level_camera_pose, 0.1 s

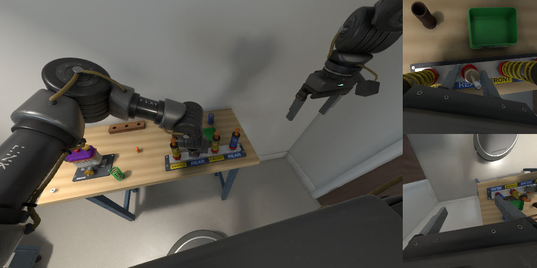R 328 282 335, 0 100 0, -97 0 -23, 110. L -24 532 367, 4 92 39, 99 0 -10, 49. Base. Camera 586, 0 75 66, 100 0 0
R582570334500600500403500477110 L494633342504592539599500490049 B500500500

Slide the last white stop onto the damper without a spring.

L494629342
